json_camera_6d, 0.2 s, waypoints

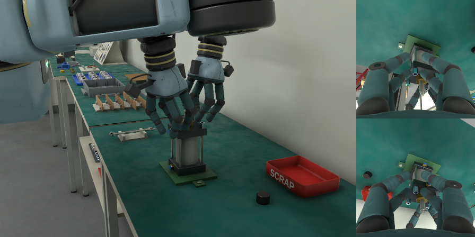R -10 17 734, 17 89 42, -68 -21 71, 18, tips 19 -17 131, 19 17 131, -19 16 131, -19 -17 131. L 50 -11 824, -17 98 14, 67 22 -71, 20, tips 18 18 131, 19 -18 131, -19 -16 131, -19 16 131. Base. Camera 359, -1 -96 -29
{"right": {"position": [-0.010, 0.017, 0.734], "rotation": [-0.716, 0.404, -0.570, -0.677, -0.205, 0.706], "gripper": 0.018, "thumb": [0.019, -0.017, 0.131], "index": [0.019, 0.017, 0.131], "middle": [-0.019, 0.016, 0.131], "ring": [-0.019, -0.017, 0.131]}, "left": {"position": [0.050, -0.011, 0.824], "rotation": [0.723, 0.021, 0.691, 0.671, 0.218, -0.709], "gripper": 0.020, "thumb": [0.018, 0.018, 0.131], "index": [0.019, -0.018, 0.131], "middle": [-0.019, -0.016, 0.131], "ring": [-0.019, 0.016, 0.131]}, "base": [0.000, 0.000, 0.000]}

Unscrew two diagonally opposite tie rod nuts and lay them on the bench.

{"right": {"position": [-0.015, 0.014, 0.744], "rotation": [-0.962, 0.264, -0.072, -0.149, -0.286, 0.946], "gripper": 0.007, "thumb": [0.019, -0.013, 0.131], "index": [0.019, 0.012, 0.131], "middle": [-0.019, 0.012, 0.131], "ring": [-0.019, -0.012, 0.131]}, "left": {"position": [0.054, -0.008, 0.814], "rotation": [0.965, 0.168, 0.200, 0.146, 0.289, -0.946], "gripper": 0.010, "thumb": [0.018, 0.014, 0.131], "index": [0.019, -0.013, 0.131], "middle": [-0.019, -0.012, 0.131], "ring": [-0.019, 0.011, 0.131]}, "base": [0.000, 0.000, 0.000]}
